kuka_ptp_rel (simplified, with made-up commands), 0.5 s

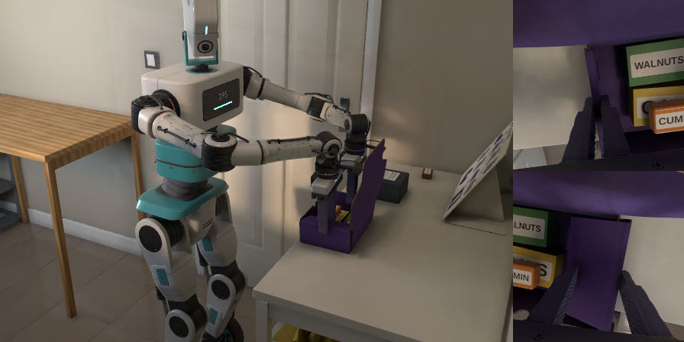R joints 83 17 -88 70 89 -83 48, 544 -53 917, -1 13 -99, 7 -99 -13, 56. L joints 68 29 -67 81 69 -98 51, 530 169 899, 0 0 -100, 8 -100 0, 9. Torso joints 394. Base. Camera 1112 -1402 1694, -47 79 -39, 86 52 0

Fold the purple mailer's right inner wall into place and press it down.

R: PTP_REL {A1 -1.69, A2 -4.62, A3 -3.36, A4 -3.56, A5 -4.57, A6 -0.54, A7 1.81}
R: GRIP(36.2)
L: PTP_REL {A1 0.01, A2 0.00, A3 0.01, A4 -0.08, A5 0.03, A6 0.01, A7 -0.08}
L: GRIP(0.0)
